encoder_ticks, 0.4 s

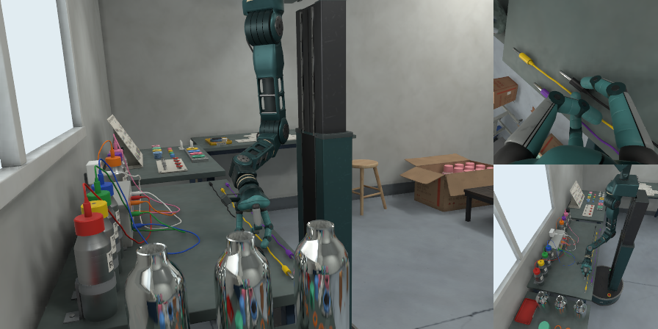R joints -47 -15 95 67 -42 101, 222 314 26, 1 46 -89, -2 -89 -46, 27, tips 0 29 106, 16 9 152, -16 9 152. Torso joints 763. Base. Camera 497 1277 447, -25 -95 -20, -96 26 -5
1518,1883,3126,2807,1570,3195,27,0,29,106,16,9,152,-16,9,152,763,0,0,2048

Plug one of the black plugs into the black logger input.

1514,1891,3095,2830,1581,3166,28,0,29,106,16,10,152,-17,9,152,763,0,0,2048
